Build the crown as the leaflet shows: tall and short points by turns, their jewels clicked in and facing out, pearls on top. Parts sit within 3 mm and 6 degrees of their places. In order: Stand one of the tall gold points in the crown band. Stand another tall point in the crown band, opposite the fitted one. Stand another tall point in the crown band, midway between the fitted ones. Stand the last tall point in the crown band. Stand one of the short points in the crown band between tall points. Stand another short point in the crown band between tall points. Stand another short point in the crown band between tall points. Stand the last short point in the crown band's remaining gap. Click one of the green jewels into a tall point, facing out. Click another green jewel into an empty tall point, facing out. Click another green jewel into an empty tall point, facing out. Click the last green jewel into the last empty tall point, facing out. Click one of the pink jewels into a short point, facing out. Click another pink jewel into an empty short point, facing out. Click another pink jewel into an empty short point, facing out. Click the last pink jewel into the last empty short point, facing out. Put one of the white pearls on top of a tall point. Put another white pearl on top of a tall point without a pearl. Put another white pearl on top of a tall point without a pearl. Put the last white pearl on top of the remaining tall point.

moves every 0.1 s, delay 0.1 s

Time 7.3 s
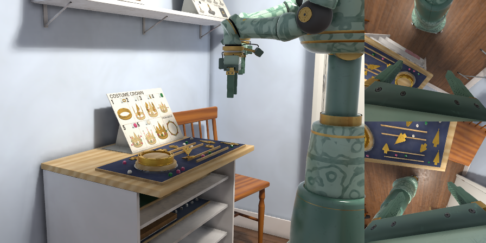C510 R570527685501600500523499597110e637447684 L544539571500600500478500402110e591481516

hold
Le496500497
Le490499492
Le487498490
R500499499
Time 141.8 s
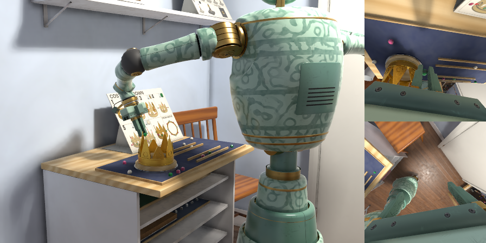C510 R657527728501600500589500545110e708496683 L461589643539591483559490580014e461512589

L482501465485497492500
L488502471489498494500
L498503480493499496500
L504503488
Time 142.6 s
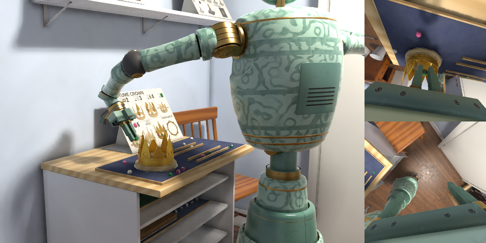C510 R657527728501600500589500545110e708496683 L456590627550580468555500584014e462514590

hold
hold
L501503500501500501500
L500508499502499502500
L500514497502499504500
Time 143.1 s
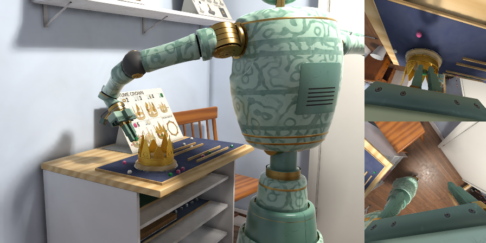C510 R657527728501600500589500545110e708496683 L456590627550580467555500584014e462514590

L502517496503499505500e499501493
L505515495
L507510495501499502500
L508505495
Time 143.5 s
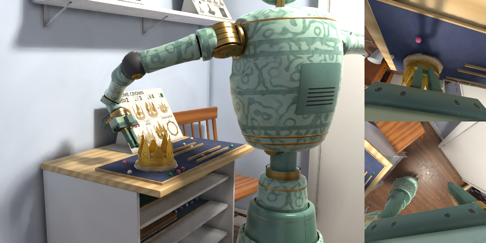C510 R657527728501600500589500545110e708496683 L457597626546584471553500585014e462515587

L507501495
L507499495
L508499495
L509501494
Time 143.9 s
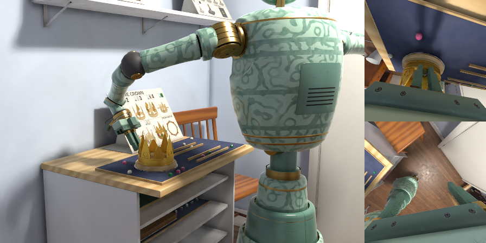C510 R657527728501600500589500545110e708496683 L460598624545584471553501585014e462515584

L509502494
L508502495
hold
hold
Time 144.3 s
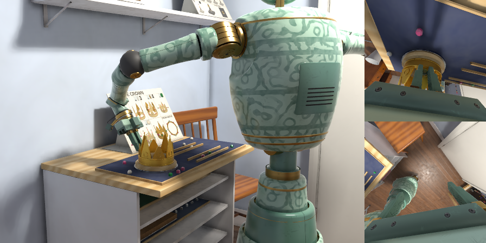C510 R656527728501600500589499545110e708496683 L462598623545585472553501585014e461514581

hold
L505502496
L503502497
L500501499
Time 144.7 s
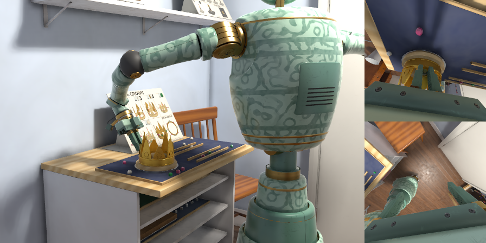C510 R656527728501600500589499545110e708496683 L462598623545585472553500585014e461514581

L497501501
L494501503
L493500504
hold
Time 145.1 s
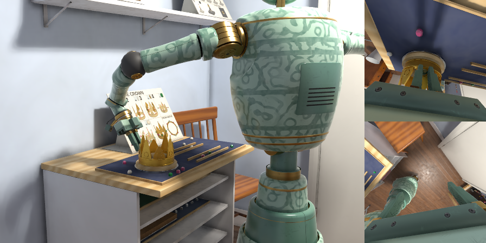C510 R657527728501600500589500545110e708496683 L461599623546584471553501585014e462515583

hold
hold
hold
L499500501
L501500499501500501511
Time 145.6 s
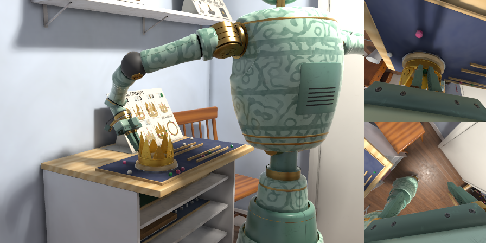C510 R657527727501600500589500545110e708496683 L461599623546584471553501585014e462515584

L501500499
hold
L501500500
L500499500
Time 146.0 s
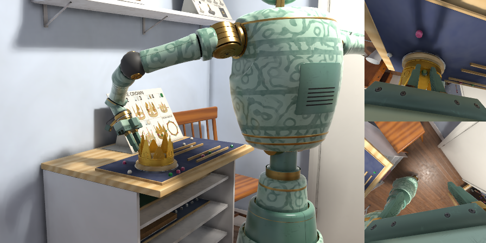C510 R657527728501600500589499545110e708496683 L461599623545584471553500585025e461515583

L496492503
L495485509501501500500
L503483523506503501500
L514483536512505501503
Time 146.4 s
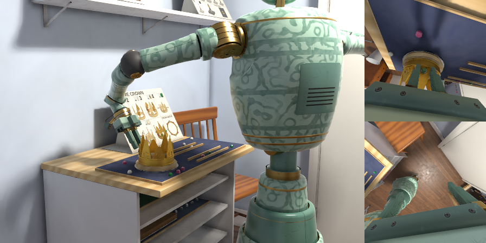C510 R657527728501600500589499545110e708496683 L460595626545585472554499584025e461513584

L524486543515507502500
L532491545517509503500
L537495544518510504500e500500506
L539496543519510504500e501501507
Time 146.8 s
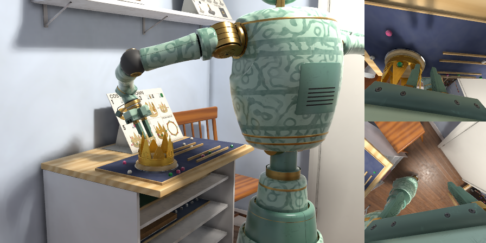C510 R657527728501600500589499545110e708496683 L471590645539591488564483575028e461513586

L540497541520510505500
L541499539520510506500
L543500536520511507500
L545500534520512508500
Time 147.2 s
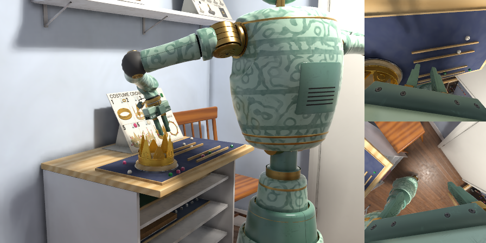C510 R657527728501600500589500545110e708495683 L487589661532595507575471559028e462515589

L547502531520512509500
L548503529520511510500
L549504526519511510500
L551505524518511511500
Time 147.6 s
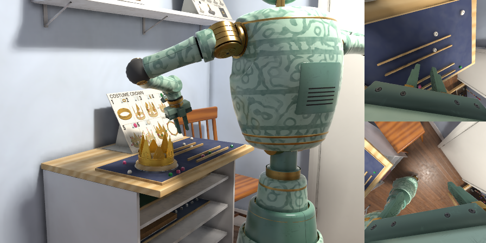C510 R657527728501600500589499545110e708495683 L507590675522593530588468535028e465522595

L553505522518510511500
L554506519517509511500
L555508516516509512500
L555509515515508512500
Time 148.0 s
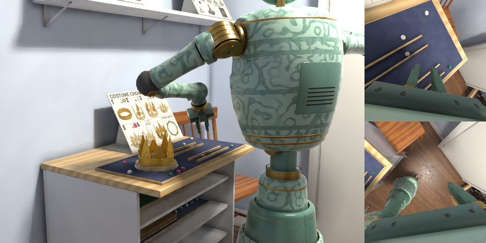C510 R657527728501600500589499545110e708495683 L530592685514585550596477513028e474534605

L552510513514507512500
L548510512513506511500
L540511510510505509500
L530513508507504507500
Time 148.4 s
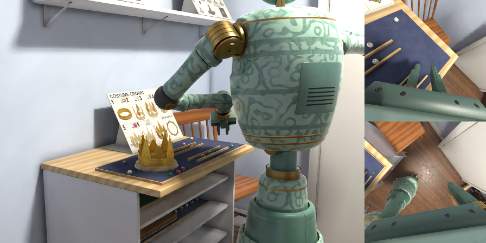C510 R657527728501600500589499545110e708495683 L552596692506575566600493499028e489547614

L517513506504502504500
L506512504
L501507502
hold
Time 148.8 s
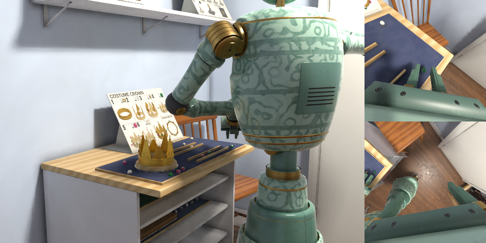C510 R657527728501600500589500545110e708495683 L561601695504571571600500495028e498552618

hold
hold
hold
L500503501
L500507502501501501500
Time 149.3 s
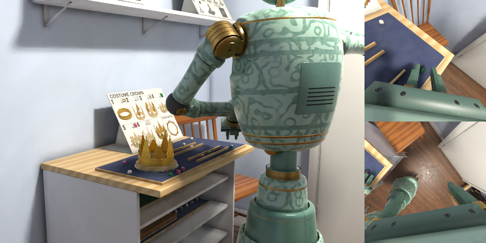C510 R657527728501600500589500545110e708495683 L561601695504571570600500495028e498552618

L501511504
L501513505500500500500
L501512505
L500511504
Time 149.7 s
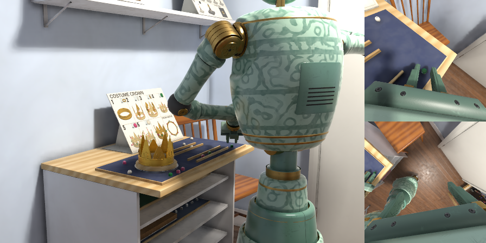C510 R657527728501600500589500545110e708495683 L561607697504571571600500494028e501553619

L500508503
L500505502
hold
hold
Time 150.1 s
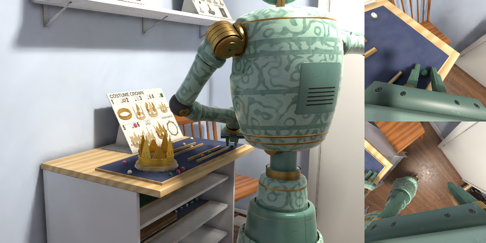C510 R657527728501600500589500545110e708495683 L561610698504571571600500494028e502553619

L500500499500500500472
hold
hold
hold
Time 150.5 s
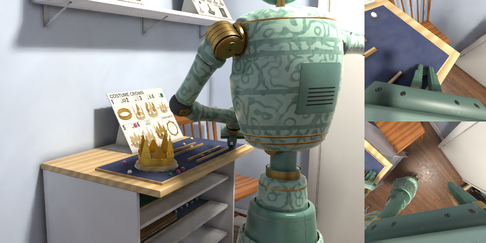C510 R657527728501600500589500545110e708495683 L561610698504571571600500494014e502553619

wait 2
L500491500
L499483500499500501500
L491477500494502505500
L482475499488504510500
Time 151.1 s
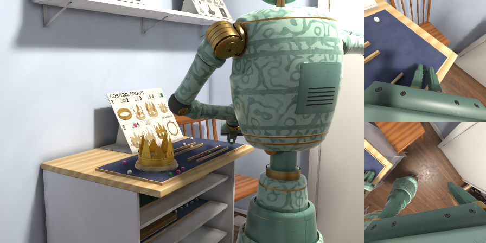C510 R657527728501600500589500545110e708495683 L560604698502573568600503493014e499550621

L476480498482506514500
L474487498477507517500
L473490499475507517500
L473492499475508516500
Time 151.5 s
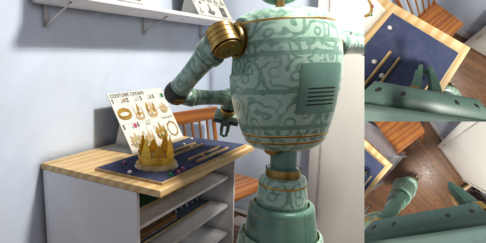C510 R657527728501600500589499545110e708495683 L548597698489589543595522479014e497540631

L474494498476508514500
L475495498479507512500
L481496499484505509500
L488497499490503506500
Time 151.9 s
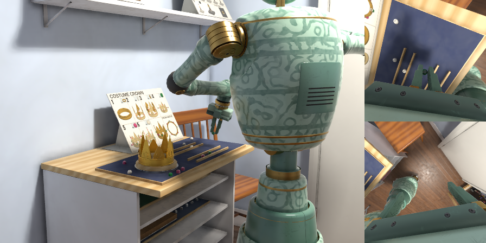C510 R657527728501600500589499545110e708495683 L539595697477595519588529463014e498533638

L494499499495502503500
hold
hold
hold
B497502504
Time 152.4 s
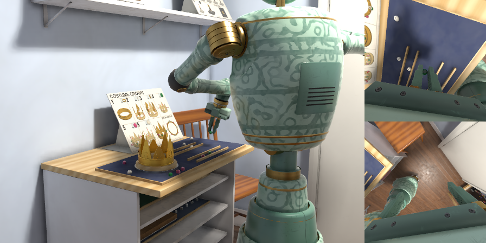C510 R657527728501600500589500545110e708495683 L537595697473596513586530459014e500531640

B488507517
L499499498 B475513533
B464518547
B458521555
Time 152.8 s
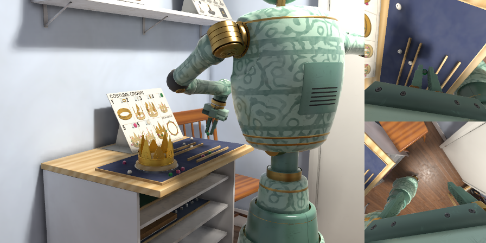C510 R650528725501600499587500550110e704495683 L532595688473596511588530463014e498531629

B457522556
B461520551
B470515540
B482510524
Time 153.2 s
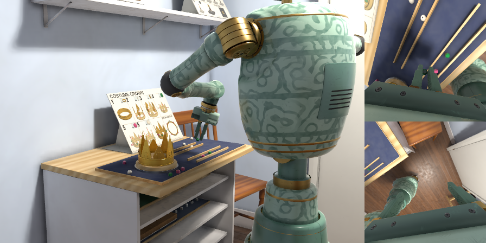C510 R629527711501600500577499563110e689495679 L519595655471596507593530478014e495531592

hold
hold
hold
hold
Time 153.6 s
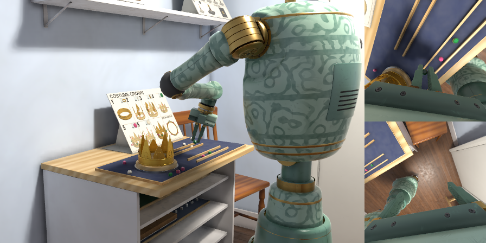C510 R624527707501600500575499567110e686495678 L516595647471596506594530482014e495531582

hold
hold
hold
hold
